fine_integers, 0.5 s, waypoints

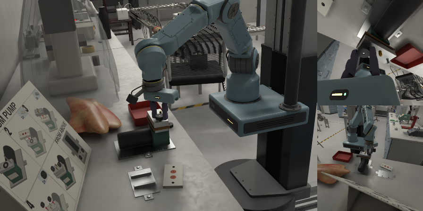R 546 344 121, -1 0 -100, 70 -71 -1, 28. Camera 754 1292 570, -21 -89 -40, -96 26 -8
54604,34362,12101,-29008,-11962,139,2790

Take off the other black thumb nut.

54959,35936,12311,-17967,-25688,46,8
